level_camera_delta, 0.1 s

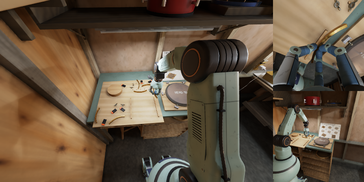R 153 593 476, 0 100 -2, 99 0 14, 4, tips 0 -12 146, 7 6 144, -6 5 144. Base. Head -5 50. Camera 707, 0 77 64, 100 0 0

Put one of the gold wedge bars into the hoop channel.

R558506518501498500496t500509496i494494496m505496496 E500500
